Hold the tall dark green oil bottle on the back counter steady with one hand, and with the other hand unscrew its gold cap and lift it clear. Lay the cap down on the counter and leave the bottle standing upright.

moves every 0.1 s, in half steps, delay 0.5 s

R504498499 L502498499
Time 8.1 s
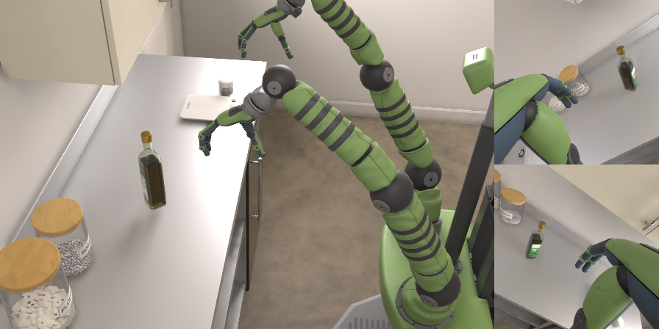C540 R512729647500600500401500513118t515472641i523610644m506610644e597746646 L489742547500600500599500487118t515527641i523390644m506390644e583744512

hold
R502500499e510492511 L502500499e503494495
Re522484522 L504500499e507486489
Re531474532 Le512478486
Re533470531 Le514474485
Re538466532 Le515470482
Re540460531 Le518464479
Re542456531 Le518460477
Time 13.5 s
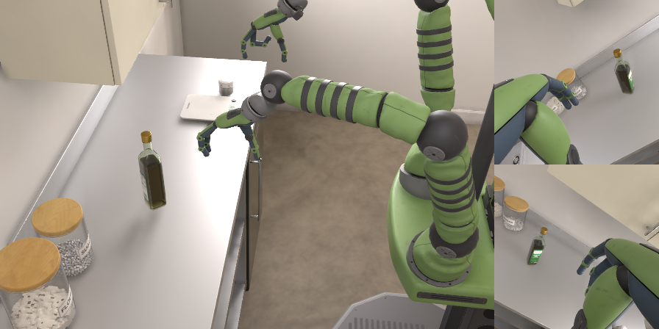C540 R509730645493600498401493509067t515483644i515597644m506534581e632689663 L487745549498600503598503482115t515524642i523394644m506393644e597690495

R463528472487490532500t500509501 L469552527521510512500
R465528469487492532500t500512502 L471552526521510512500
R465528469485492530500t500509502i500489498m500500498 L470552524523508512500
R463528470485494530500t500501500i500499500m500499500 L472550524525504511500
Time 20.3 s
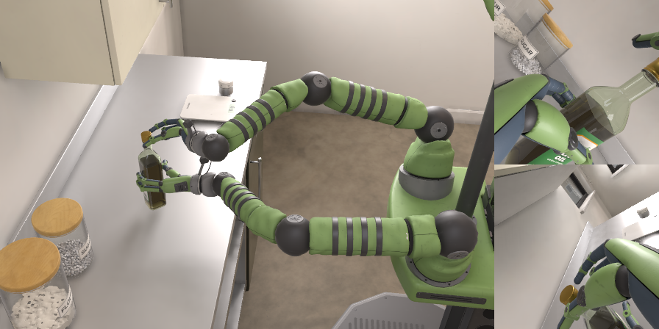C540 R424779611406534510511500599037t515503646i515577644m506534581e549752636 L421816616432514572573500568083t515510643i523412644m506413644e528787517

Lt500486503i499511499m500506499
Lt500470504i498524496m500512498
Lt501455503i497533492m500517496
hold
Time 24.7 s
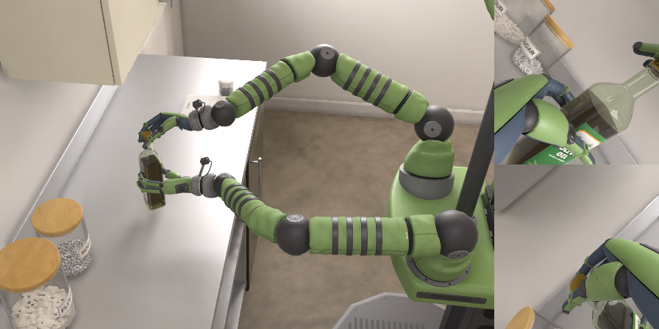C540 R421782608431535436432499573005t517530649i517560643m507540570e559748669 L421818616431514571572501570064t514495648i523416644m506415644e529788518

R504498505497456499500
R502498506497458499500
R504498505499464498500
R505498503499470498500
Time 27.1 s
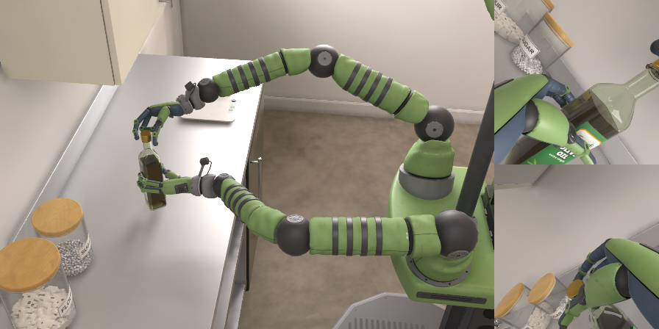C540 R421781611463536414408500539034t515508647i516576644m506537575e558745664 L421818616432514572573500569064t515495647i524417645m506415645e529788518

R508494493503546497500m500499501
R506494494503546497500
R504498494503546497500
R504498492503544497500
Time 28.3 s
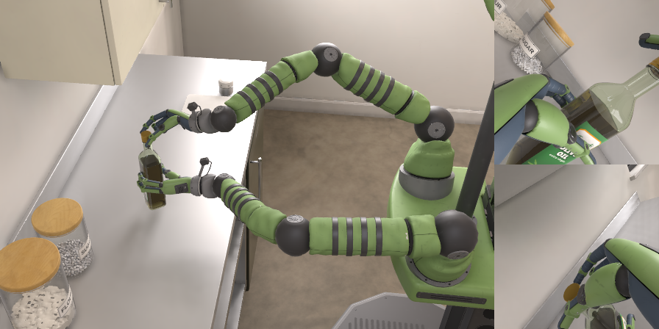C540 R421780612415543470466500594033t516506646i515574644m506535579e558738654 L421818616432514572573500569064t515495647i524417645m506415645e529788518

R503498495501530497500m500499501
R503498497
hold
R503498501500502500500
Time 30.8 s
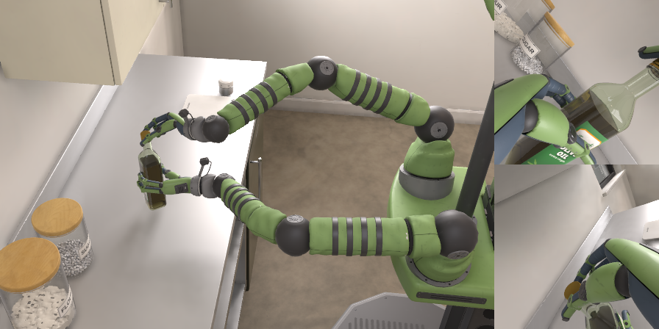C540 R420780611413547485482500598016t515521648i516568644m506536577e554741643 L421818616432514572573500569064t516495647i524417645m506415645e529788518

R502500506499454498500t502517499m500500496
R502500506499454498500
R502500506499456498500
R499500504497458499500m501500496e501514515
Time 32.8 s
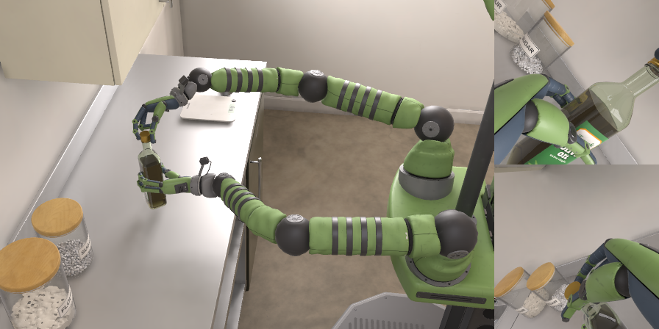C540 R422780612481547414402500522017t515521648i515568644m507537571e552772667 L421818617432514572573500569064t516495648i523417645m506416645e529788518

Rt502515500i501481494
Rt501506500i501492498m500500499
Rt500499500i500501500m500500499
R502498499t499498500i500501500m500500499
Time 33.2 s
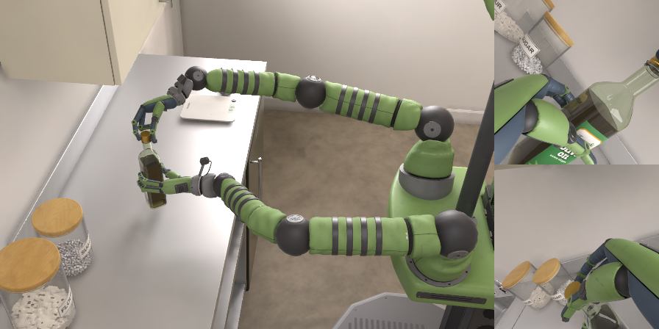C540 R422780612486546413401500516017t515521648i515568644m507537571e550773662 L421818616432514572573500569064t516495648i523417645m506416645e529788518

R502496499502508499500t499498500i499501500m501500500
R503496497500518500500t500498500i500501500m501500500
R506496498500530500500t500494500i500504500m500499501
R509496495500536500500t499490499i500506500m500500503
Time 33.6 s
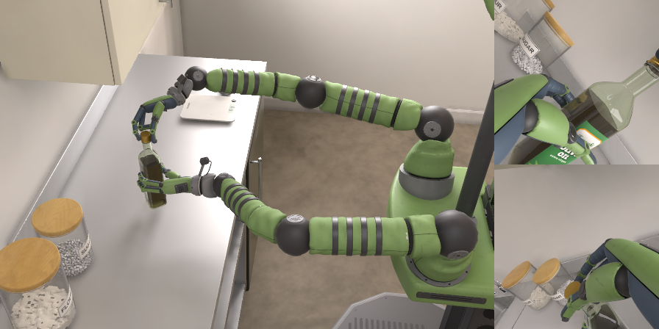C540 R422780612486547413401500516017t516521648i515568644m507537571e550773662 L421818616432514572573500569064t516495648i523417645m506416645e529788518

R508498493500538500500t498489498i500503499m500497506
R510498492500538500500 Lt499462500m499516497
R509500495500534500500t499498499m500499503
R509496495500530500500t500502500m500500503
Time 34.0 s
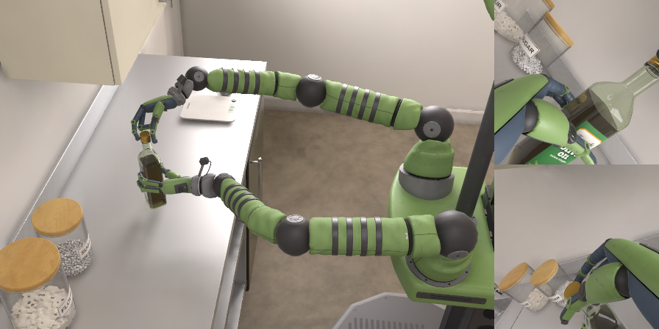C540 R422780612482547414402500520022t516517648i515571644m507537571e551772665 L421818616432514572573500568064t516495648i523417645m506416645e529788518

R506500498500526500500e515414462
R506498498499526498500 L503500497
R508500498499528498500m500499502e508452466
R510498497499534498500e504468473
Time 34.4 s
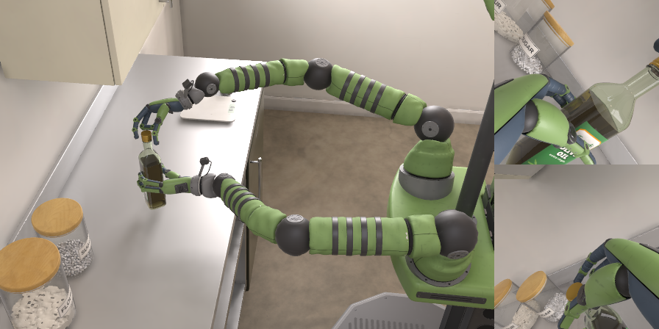C540 R421780612463547420409500542035t515505646i515575644m507535575e557761675 L421818617432514572573500568064t515495648i523417645m506415645e529788518

R507496496500538500500e501482477
R506494494499542503500m500499502
R506494492499544503500
R506496492500546500500 Lt502463499
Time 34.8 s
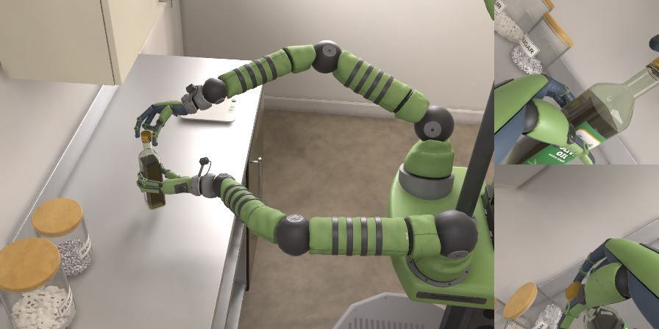C540 R421780612450547427417500556034t516507646i515575644m507536577e561743669 L421818616432514572573500569063t514494648i523416645m506415646e529788518

R504498492500546500500
R505498490500546500500
R504498492500544500500
R504498492502544499500
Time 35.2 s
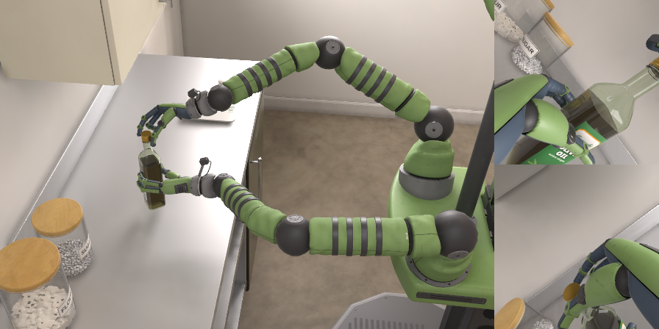C540 R421780612436547440432500573033t516507646i515575644m507535578e562738665 L421818616432514572573500569063t514494648i523416645m506415646e529788518

R504500492502544499500
R503498491502546499500
R503498491500546500500
R501498489500546500500 Lt503463500
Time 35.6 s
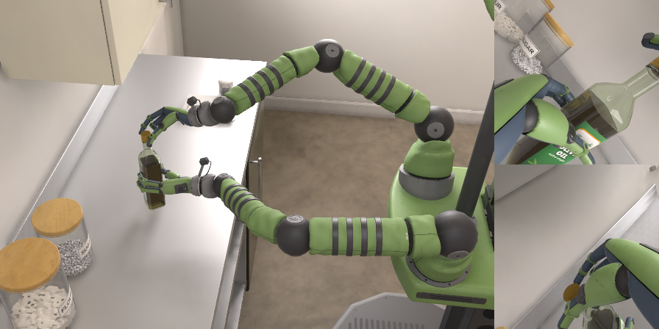C540 R421780612420547462458500591033t516507646i515575644m506535578e558737655 L421818616432514572573500569064t514495647i523416645m506415646e529788518

R501498491500540500500
R502500493500532500500
R503498497501522502500
hold
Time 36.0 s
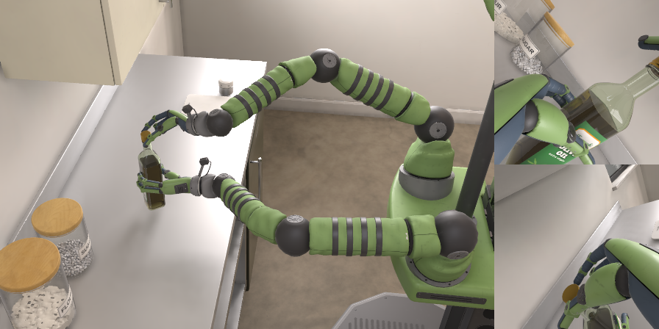C540 R421780612414547482480500598033t516507646i515575644m506535578e555739645 L421818616432514572573500569064t514495647i523416645m506415646e529788518

hold
R503496503500502500500
R503498501 L503500501
R503498501
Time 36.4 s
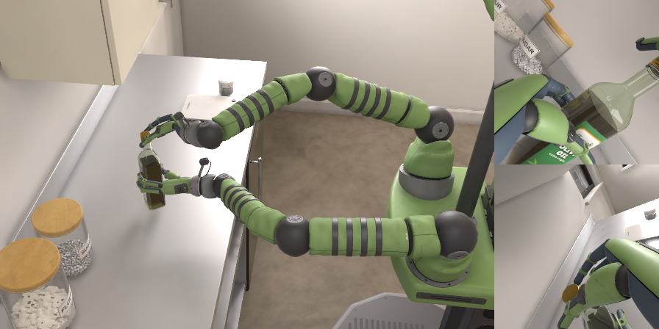C540 R420780612412547504505500600033t516507646i515575644m506535578e551746630 L421818616432514572573500569065t515495647i523416645m506415646e529788518

hold
R501500502t499505500i500496500m500498503
R498502501
R497502499t499505500i500496500
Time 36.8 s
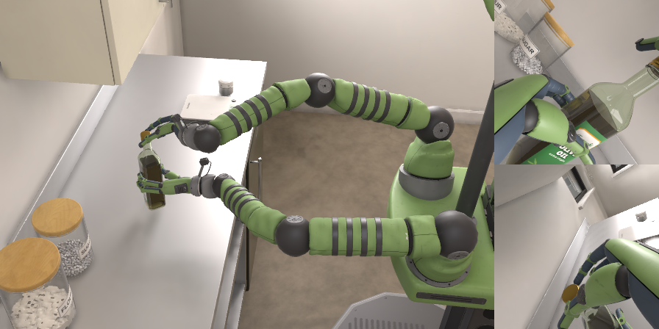C540 R421780612412547509510500599033t516507646i515575644m506535578e550748627 L421818616432514572573500569065t515495647i523416645m506415646e529788518

Rt499505500i500496500
Rt499505500i500496500m500499501
Rt499500500i500496500
R501498502502496499500t499501500i499500500
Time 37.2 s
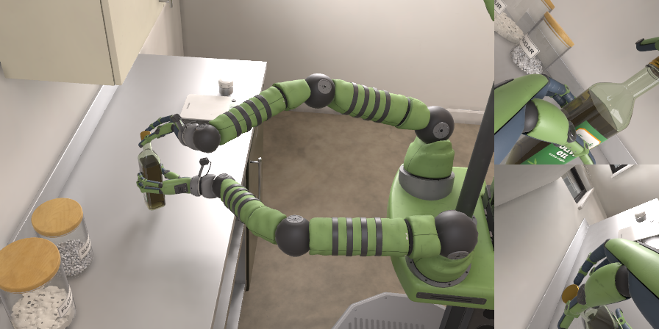C540 R420780612412547509511500599032t516507646i515574644m506535579e550748627 L421818616432514572573500569065t515495647i523416645m506415646e529788518

R501498502502488499500t499510501i501492498m500499499
R503498501500476500500t499521501i501484495m501500496
R503498503498466501500t500527500i502478492
R504498505498460501500t500523500i502478492m501500496
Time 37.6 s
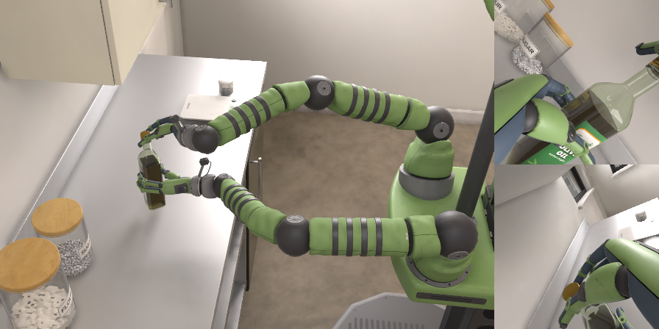C540 R420780612412547509511500599024t517513646i515569644m506534580e550749626 L421818616432514572573500569065t515495647i523416645m506415646e529788518

R504498507500456500500t500522499i502475491m500500496
R504498505499454498500m500500496
R504498505499454498500i502476492m500500496
R504498505497454499500t501519500m500500496e520490575
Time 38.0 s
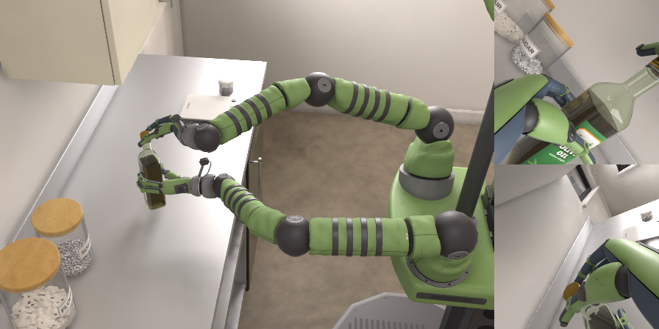C540 R420780612412547504504499600020t516516647i515567643m506535579e551747630 L421818616432514572573500569065t515495647i523416645m506415646e529788518

R504500505498454501500 L503500501
R502498508498454501500
R502498508499456498500i501474491m501500496
R502498506499456498500
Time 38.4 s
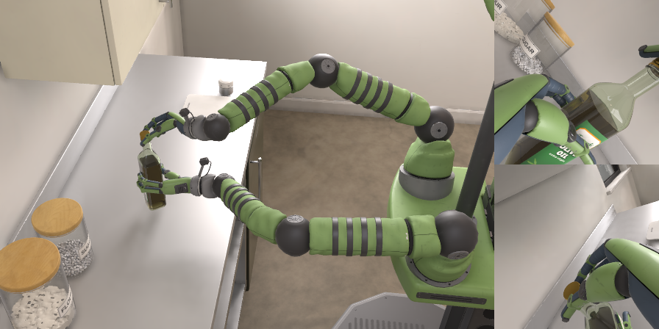C540 R420780611414547479475499597017t515521647i515568644m506537576e556739647 L421818616432514572573500569065t515495647i523416645m506415646e529788518

R502500506499456498500
R500500506497456499500
R499502504497458499500t502516499i503475491m500500496
R501500502497462499500e496518514
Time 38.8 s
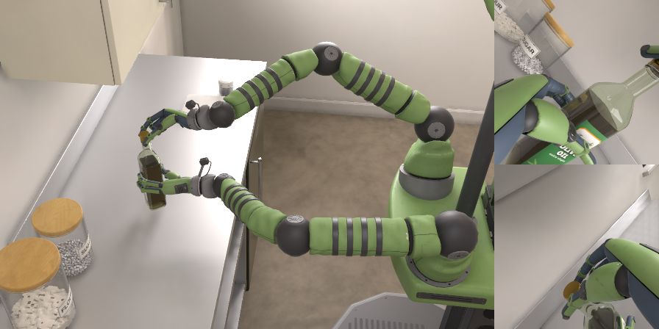C540 R420780611422547459453499588014t515524648i516568644m506537574e559738657 L421818616432514572573500569065t516495647i523416645m506415646e529788518

R501500502500468500500
R500500500500474500500i501474491m501500497
R501500497500478500500
R503498497500478500500
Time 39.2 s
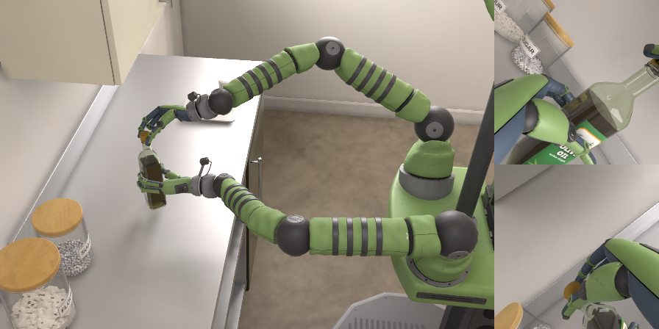C540 R421780611436548439431499572014t515523648i515568644m506537573e561738664 L421818616432514572573500569065t516495647i523416645m506415646e529788518

R503498501500472500500
R501498502499468498500
R499496504499462498500
R499496504500458500500
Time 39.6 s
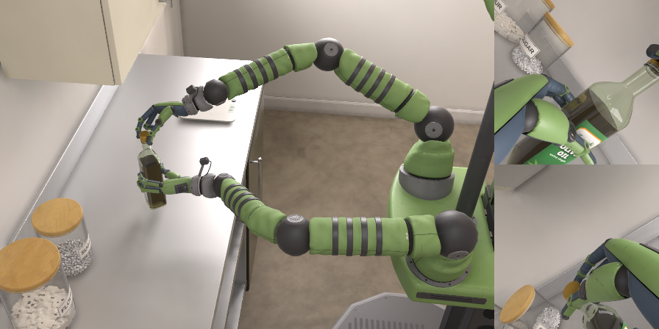C540 R421780611450547427417499556015t516523648i516568644m506537571e561742667 L421818616432514572573500569065t516495647i523416645m506415646e529788518

R499498504500460500500
R501498502500466500500
R505498496500476500500
hold
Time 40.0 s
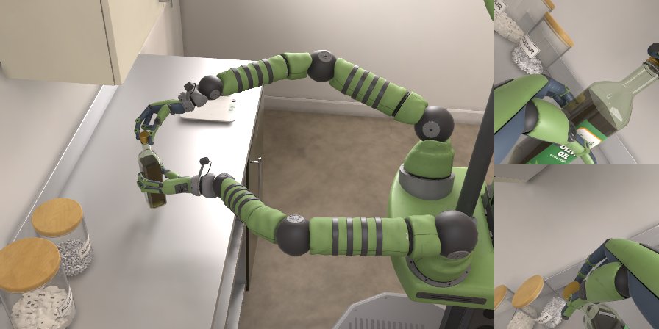C540 R421780611462547421410499543015t516523648i516568644m507537571e558758674 L421818616432514572573500569065t516495647i523416645m506415646e529788518

Rt502516499i502476491m500500497
R504500499
hold
Rt502517499i501474491m500499497
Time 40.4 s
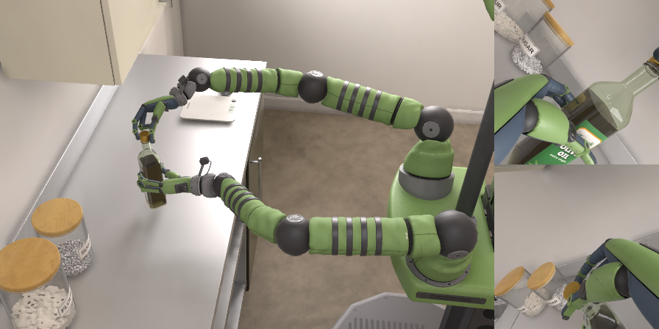C540 R421780612481547414402500521015t516523648i515568644m507537571e551772666 L421818616432514572573500569065t516495647i523416645m506415646e529788518

Lt499463500m500517496
Ri501475491
Rt502513499i502482494
Rt501505500i501494498m500500499
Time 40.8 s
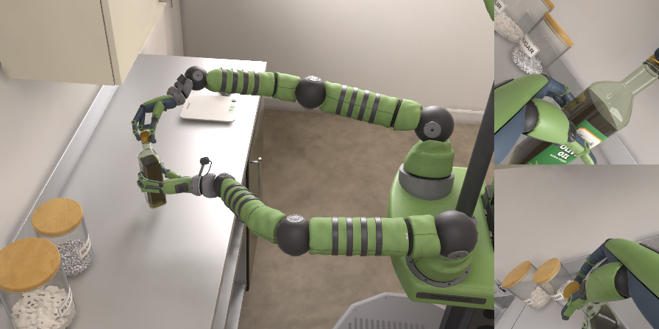C540 R422780612486547413401499515015t516523648i516568644m506538570e549773661 L421818616432514572573500569065t516495647i523416645m506415646e529788518

Rt500500501i500501500m500500501
R503498497t500500501m500500501
R501498497500502500500t500498500i500501500
R502496499500508500500t500497500i500502500m500500499
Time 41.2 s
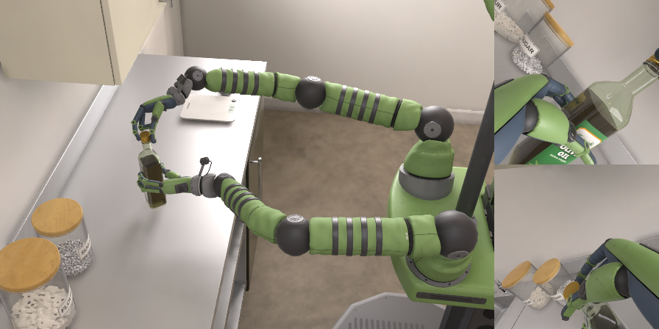C540 R422780612486547413401499515016t516522648i515568644m506537569e549773661 L421818616432514572573500569065t516496647i523416645m506415646e529788518

R504496499500518500500t499492499i500505500m500499501
R506494498502528499500t499488498i500505499m500497505
R509496495500536500500t498487497i500502499m500500505
R508498493500540500500t499490497m500498508
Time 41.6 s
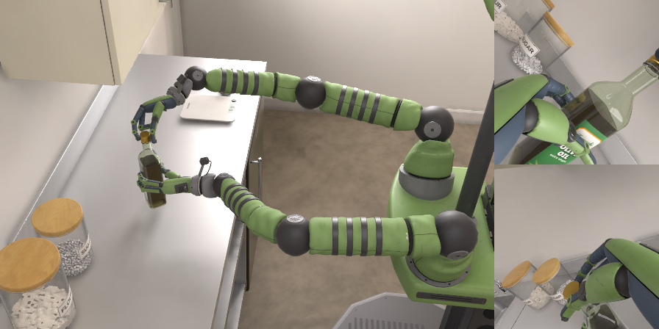C540 R422780612486547413401499515018t516521648i515570644m506537569e549772661 L421818616432514572573500568065t516496647i523416645m506415646e529788518

R510500492500538500500t499497499
R508500493500534500500t500501500m501498505
R507498496500530500500m501500503
R508498498500526500500e513414462
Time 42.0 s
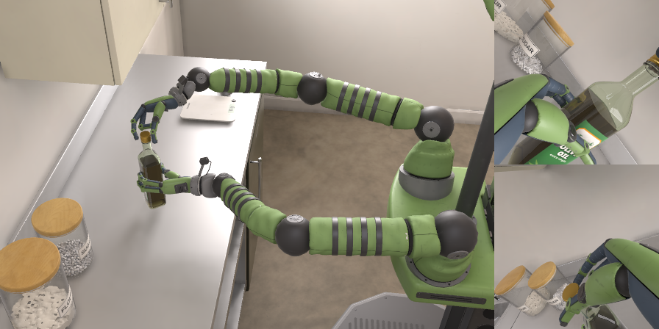C540 R421780612478547415403500525028t516512647i515574644m506536571e552771668 L421818616432514572573500568065t515496647i523416645m506415646e529788518

R506496500499524498500t499501500e512430460
R508498499499526498500 L503500497
R507498496499532498500m500499502
R508498493500538500500
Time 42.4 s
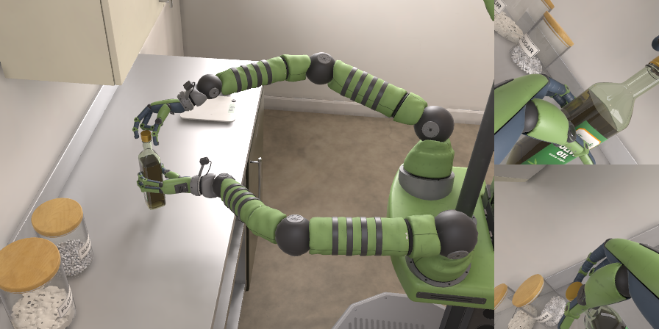C540 R421780612459548422411499546034t515505646i515575644m506534578e558755674 L421818616432514572573500568065t514496647i523416645m506415646e529788518

R506496494499542503500
R506496494499544503500
R506496492500544500500
R505496490500544500500
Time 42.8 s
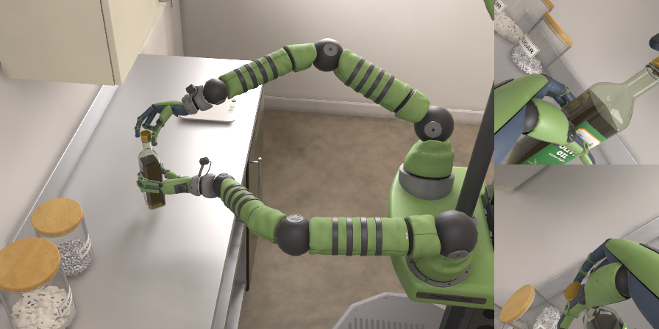C540 R421780612448548429419500559033t516506646i515575644m507535579e561741667 L421818616432514572573500568065t514496647i523416645m506415646e529788518

R506498492500544500500 L504500499
R504498492500546500500
R504498492500546500500
R503498491502546499500
